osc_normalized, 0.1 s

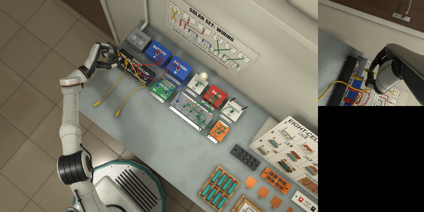R 642 552 91, 79 -50 -36, 54 84 0, 0, tips 25 53 154, 26 77 156, 9 64 89, -14 61 79, -31 59 72. Base. Camera 441 90 1404, 12 11 -99, 72 -70 1

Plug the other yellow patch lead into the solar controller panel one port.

[0.002, 0.003, -0.004, 0.000, 0.000, 0.000, 0.99, -0.003, -0.010, 0.007, 0.000, 0.000, 0.000, 0.000, 0.000, 0.000, 0.000, 0.000, 0.000, 0.000, 0.000, 0.000, 0.000, 0.000, 0.000]
